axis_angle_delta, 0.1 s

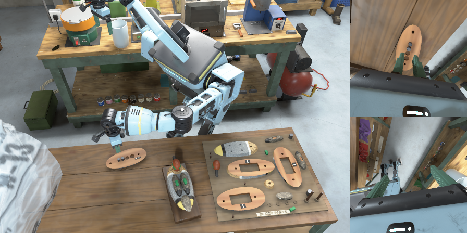R 308 -393 444, 0 0 -100, 0 -100 0, 110. L 626 76 127, 1 0 -100, -37 -93 0, 23. Base. Camera 965 854 1221, -46 -49 -74, -72 69 -1

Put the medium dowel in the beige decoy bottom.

right position: 0.0 0.0 0.0
left position: -2.9 3.2 2.3; rotation: 0.02 1.00 -0.05 0.3
base: 0.0 0.0 0.0
